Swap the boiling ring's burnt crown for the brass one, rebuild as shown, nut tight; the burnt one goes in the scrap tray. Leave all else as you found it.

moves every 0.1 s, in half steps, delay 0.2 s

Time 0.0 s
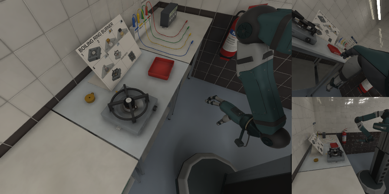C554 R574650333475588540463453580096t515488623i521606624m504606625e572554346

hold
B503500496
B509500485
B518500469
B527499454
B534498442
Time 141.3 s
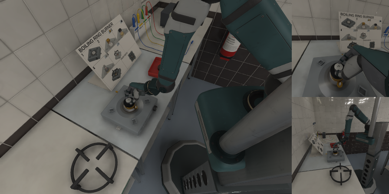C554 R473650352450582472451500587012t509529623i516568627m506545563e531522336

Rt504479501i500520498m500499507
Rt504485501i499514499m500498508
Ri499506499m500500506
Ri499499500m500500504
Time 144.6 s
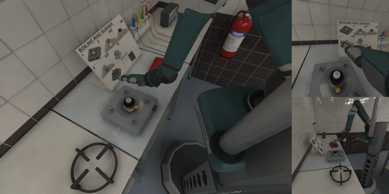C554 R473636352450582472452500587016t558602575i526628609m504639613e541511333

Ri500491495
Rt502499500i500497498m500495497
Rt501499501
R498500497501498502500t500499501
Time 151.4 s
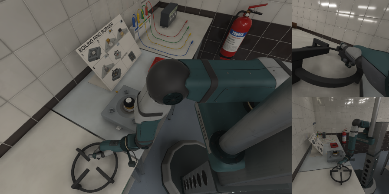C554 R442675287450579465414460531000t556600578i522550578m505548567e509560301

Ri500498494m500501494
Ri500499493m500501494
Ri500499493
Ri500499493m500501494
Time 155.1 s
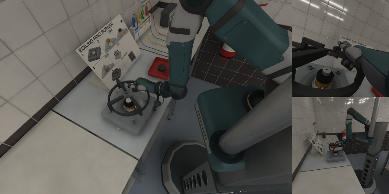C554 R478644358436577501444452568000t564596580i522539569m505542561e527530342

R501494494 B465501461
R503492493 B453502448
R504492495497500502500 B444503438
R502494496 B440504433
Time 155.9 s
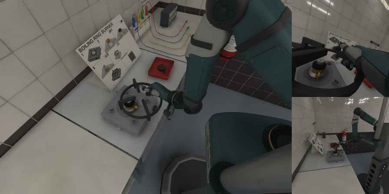C554 R496644352439577519465453581000t564596580i522539569m505542561e539530325

B474501472
B489501489
R497494498
hold
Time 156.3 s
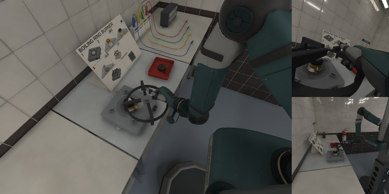C554 R503644348441577525474452584000t565596580i522539569m505542561e542530315

hold
hold
R485494507 B500500500
R466494520496498502500
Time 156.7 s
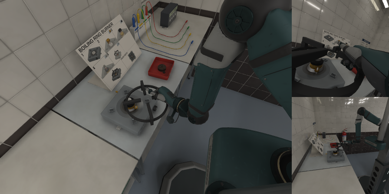C554 R502644348441577525474453584000t565596580i522539569m505542561e542530314

R439494531496496502500
R423494537496494502500
R415502541495494504500
R420514537495494504500
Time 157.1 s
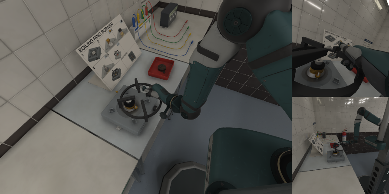C554 R493644353441577523472453584000t565596580i522539569m505542561e541530313

R448534522
R478548507
R497548498m500504493
R501536496
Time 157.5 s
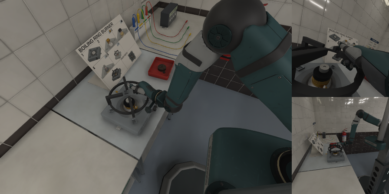C554 R480650360440577520470455584000t565596580i522539569m505542561e537536314

R501516496
hold
hold
hold
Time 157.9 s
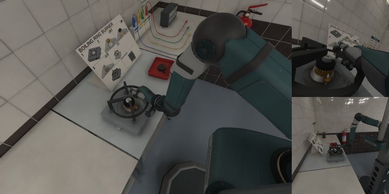C554 R480658360440577520470455584000t565596580i522539569m504542561e534544316

hold
hold
R499494494
R499492492
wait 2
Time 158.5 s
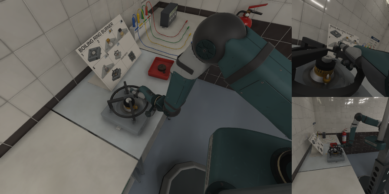C554 R480657360440577520470455584000t565596580i522539569m504542561e534544316

hold
R497498498
R494504498
R495506497497498500500
R497508498
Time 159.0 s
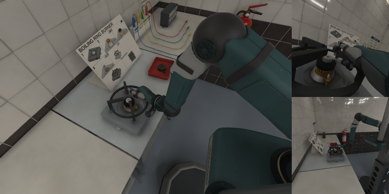C554 R479657360439577520470455584000t565596580i522539569m504542561e534545316

R500508497
R500510497
R500510497
R501510496
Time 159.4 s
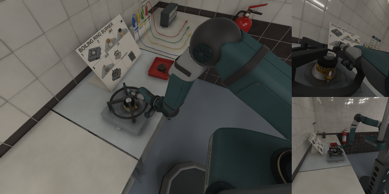C554 R479661360440578519469455584000t565596580i522539569m504542561e533547317

R502506494i500502492
R498500496m501504493
hold
hold
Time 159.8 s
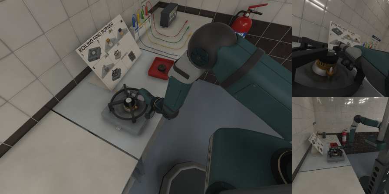C554 R479663360440578520469455584000t565596580i522539569m504542561e533549317

R503494500499500502500
hold
R500494497498500503500i501502492
Ri501502492
R496494492
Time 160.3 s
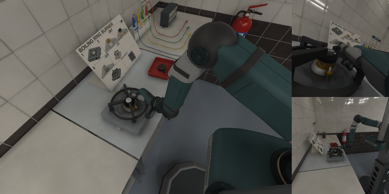C554 R479663361441578521468454583000t565595580i522539568m505541561e533549318

R491494489493498507500i501502492m500505492
hold
R481494479i500502492
R509500509499500502500t496502501i500502493m497506492 B500500500
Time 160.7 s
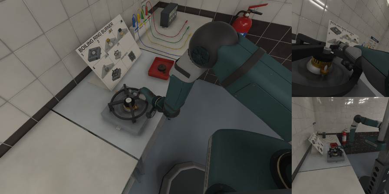C554 R482663363443579523469453583000t568594579i522538567m507538561e534549319

R508500506t496502501i500504496m497507496
R502502497t496502501i500509499m496509504 B500500495
R489516475t498499503i500511497m495512502
R488516472t499498503i500512497m495514502
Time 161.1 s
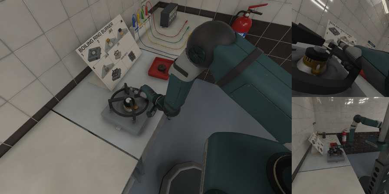C554 R485661368448579531470449580000t566597577i522535569m510534566e538549322

R513500507502500501500t503495504i501513494m494515498 B500500500
R507502505503498500500t507493505i501514491m495513494
Rt505495503m498506497
R461506472t502499500i500500499m500499500
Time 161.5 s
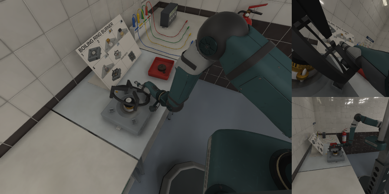C554 R491660372448581528473453584000t560599578i522545572m507546572e541546323

R476500478t500500499i500497501
Rm500497500
R500498497
R497484498m500499500
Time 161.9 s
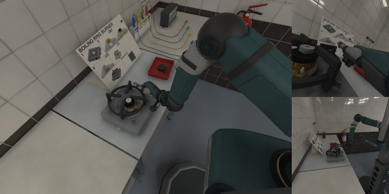C554 R488660371446580527472452583000t565595580i523550566m505549569e539547322

R500464497499502504500
R503440500498502506500
R507422500495504507500
R512410494493506507500
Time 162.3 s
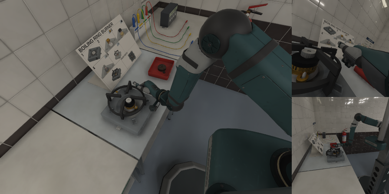C554 R488657370445579527472452583000t564595580i523549567m505548569e539544320

R521408481488506506500
R536418460482506504500
R550432444477508501500
R557442438476508500500
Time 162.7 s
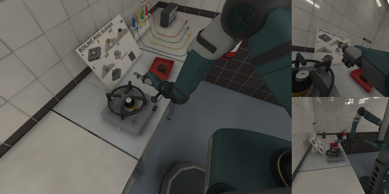C554 R490639368442578525478455587000t564595580i523549567m505548569e545527314

R558446436476510500500
R554452442477510501500
R546458449481508499500
R534468463484506498500
